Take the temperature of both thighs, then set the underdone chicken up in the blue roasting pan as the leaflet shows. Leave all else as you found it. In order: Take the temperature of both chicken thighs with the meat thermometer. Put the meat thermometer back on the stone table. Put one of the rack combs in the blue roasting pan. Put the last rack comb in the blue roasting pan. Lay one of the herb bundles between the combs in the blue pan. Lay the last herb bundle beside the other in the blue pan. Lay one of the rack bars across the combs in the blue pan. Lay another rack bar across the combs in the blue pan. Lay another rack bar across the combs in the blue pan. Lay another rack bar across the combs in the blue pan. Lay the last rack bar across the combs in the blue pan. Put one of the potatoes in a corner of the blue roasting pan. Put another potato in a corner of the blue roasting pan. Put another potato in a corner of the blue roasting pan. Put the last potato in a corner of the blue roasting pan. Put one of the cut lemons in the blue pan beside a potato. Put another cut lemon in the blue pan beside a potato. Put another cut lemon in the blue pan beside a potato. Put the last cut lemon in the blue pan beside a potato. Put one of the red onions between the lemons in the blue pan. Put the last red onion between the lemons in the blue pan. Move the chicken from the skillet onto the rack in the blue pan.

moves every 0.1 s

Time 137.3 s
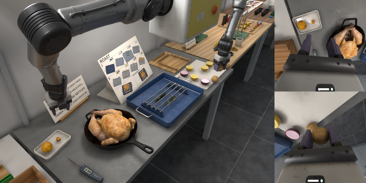C536 R642697577500600501593500538047e657573600 L417664436482595525581500558050e446552384

R460500458500494500500
R460501456499494500500
R460500457499495500500
R461500458500495500500
R461500457500494501500
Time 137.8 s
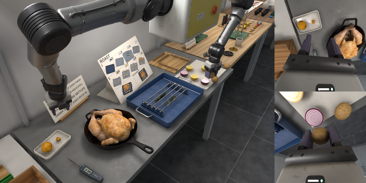C536 R623697557500600500589500546047e659586592 L417664436482595525581501558050e446552384

R461500457500494501500
R461500458500495500500e495538474
R461500458500495500500e491540472
R460500458500494500500e489540469
R461500457499494500500e487539466
